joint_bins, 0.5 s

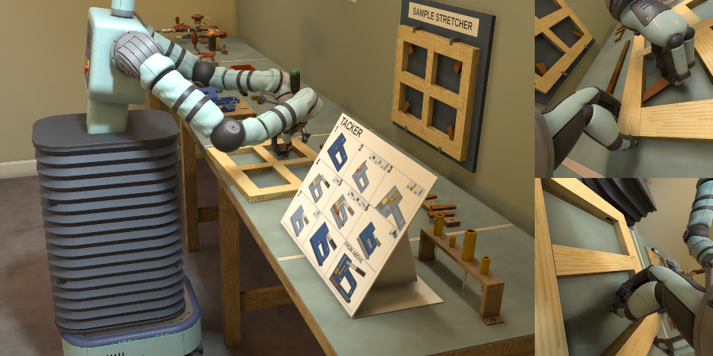R joints 44 35 -24 82 123 -118 -56, 492 -173 13, 14 10 -99, -57 82 0, 13, tips 13 27 104, 18 52 105, 5 53 105. L joints 63 12 -45 66 73 -69 21, 557 -86 16, -13 -10 -99, -63 77 1, 40, tips 6 -15 104, 13 -74 105, 2 -62 105. Torso joints 211. Base. Camera -104 -1967 693, 27 89 -37, 96 -29 0

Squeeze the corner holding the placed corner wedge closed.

130 126 127 125 127 128 128 41 128 128 128 128 127 129 126 127 128 127 127 127 130 126 128 131 86 128 128 128 128 128 128 128 128 128 128 128 128 128
